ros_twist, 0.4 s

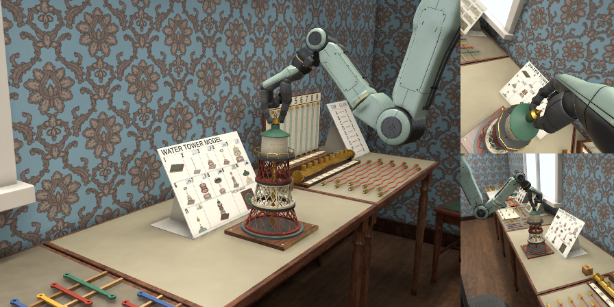R 552 -21 1130, 0 0 -100, 97 24 0, 1, tips 7 41 149, 33 69 150, 8 54 84, -14 50 75. Base. Camera -192 1256 1348, 57 -79 -22, -81 -58 1

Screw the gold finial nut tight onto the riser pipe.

twist: {linear: {x: 0.000, y: 0.000, z: 0.000}, angular: {x: 0.00, y: 0.00, z: 0.00}}
gripper: {position: 0.001}
thumb: {thumb_x: 0.015, thumb_y: -0.001, thumb_z: -0.005}
index: {index_x: -0.012, index_y: 0.004, index_z: -0.002}
middle: {middle_x: 0.000, middle_y: 0.000, middle_z: 0.000}
ring: {ring_x: 0.000, ring_y: 0.000, ring_z: 0.000}
cmd_vel: {linear: {x: 0.000, y: 0.000}, angular: {z: 0.000}}
